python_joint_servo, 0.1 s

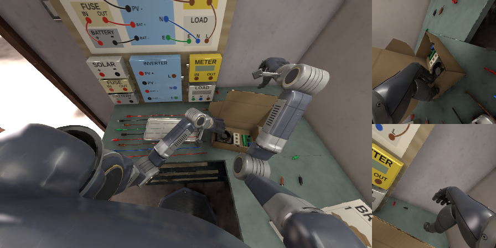R joints -17 49 15 92 -2 -75 -11, 656 -115 334, 46 8 -88, 87 16 47, 66, tips 15 6 125, 21 87 125, 4 87 125, -12 88 121, -27 90 109. L joints 5 18 -30 92 27 -68 -62, 499 -1 61, 41 7 -91, -18 98 -1, 4, tips 15 -37 124, 18 -55 124, 4 -56 125, -12 -56 122, -27 -53 109. Torso joints 615. Base. Head 20 55. Camera 98 26 665, 53 20 -82, 35 -94 0
right.servo_j([-0.300, 0.858, 0.259, 1.608, -0.037, -1.315, -0.191])
right.gripper.move(0.066)
right.move_thumb(0.015, 0.006, 0.125)
right.move_index(0.021, 0.087, 0.125)
right.move_middle(0.004, 0.087, 0.125)
right.move_ring(-0.012, 0.088, 0.121)
right.move_little(-0.027, 0.090, 0.109)
left.servo_j([0.084, 0.320, -0.520, 1.605, 0.475, -1.179, -1.086])
left.gripper.move(0.004)
left.move_thumb(0.015, -0.037, 0.124)
left.move_index(0.018, -0.055, 0.124)
left.move_middle(0.004, -0.056, 0.125)
left.move_ring(-0.012, -0.056, 0.122)
left.move_little(-0.027, -0.053, 0.109)
torso.move(0.615)
base.move(0.000, 0.000, 0.000)
head.move(0.357, 0.968)

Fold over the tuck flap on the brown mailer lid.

right.servo_j([-0.314, 0.792, 0.262, 1.683, -0.060, -1.321, -0.165])
right.move_thumb(0.015, 0.007, 0.125)
right.move_ring(-0.012, 0.087, 0.121)
right.move_little(-0.027, 0.089, 0.109)
left.servo_j([0.084, 0.316, -0.519, 1.586, 0.477, -1.168, -1.087])
left.gripper.move(0.000)
left.move_thumb(0.024, -0.072, 0.105)
left.move_index(0.020, -0.038, 0.117)
left.move_middle(0.005, -0.046, 0.120)
left.move_ring(-0.012, -0.050, 0.119)
left.move_little(-0.027, -0.054, 0.109)
